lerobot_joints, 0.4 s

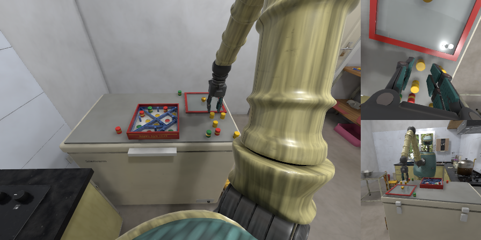R joints 163 19 -44 118 -1 -37 -2, 463 -639 937, 0 0 -100, -69 -72 0, 42. Torso joints 528. Base. Head -43 40. Camera 113 -58 1386, 57 -52 -64, -68 -74 0
{"j1.pos": 162.7, "j2.pos": 18.7, "j3.pos": -43.5, "j4.pos": 117.8, "j5.pos": -1.3, "j6.pos": -36.8, "j7.pos": -2.1, "grip.pos": 37, "t1.pos": 527.9, "forward.pos": 0.0, "left.pos": 0.0, "turn_left.pos": 0.0, "pan.pos": -42.5, "tilt.pos": 39.9}

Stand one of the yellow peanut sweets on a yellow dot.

{"j1.pos": 160.7, "j2.pos": 20.4, "j3.pos": -42.9, "j4.pos": 118.6, "j5.pos": -1.2, "j6.pos": -33.6, "j7.pos": -2.1, "grip.pos": 37, "t1.pos": 527.9, "forward.pos": 0.0, "left.pos": 0.0, "turn_left.pos": 0.0, "pan.pos": -42.5, "tilt.pos": 39.9}
